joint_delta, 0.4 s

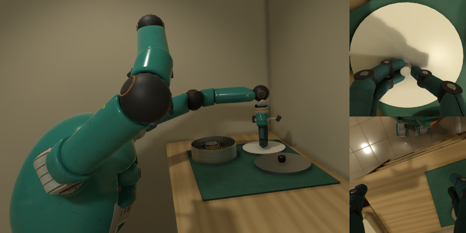R joints 142 50 -48 107 -47 115 -164, 299 -54 312, 0 0 -100, 0 100 0, 126, tips 0 -75 146, 12 74 147, -12 74 147. L joints 106 79 -79 53 -80 89 -99, 597 519 32, 1 0 -100, -13 -99 0, 7, tips 0 12 145, 12 -13 146, -12 -12 146. Torso joints 377. Base. Camera 531 -819 476, -24 95 -21, 97 22 -10

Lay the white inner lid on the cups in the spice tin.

R501499500500501500501500 L561538516544489573525493t500488495i500510496m500510497
